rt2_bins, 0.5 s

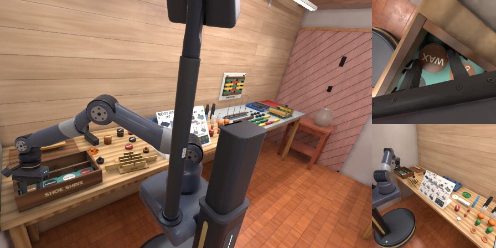R 384 541 34, -17 12 -98, 59 81 0, 48. Base. Camera -440 472 688, 69 -61 -39, -61 -78 12

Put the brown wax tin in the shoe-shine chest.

0 128 128 127 128 128 128 109 128 128 128
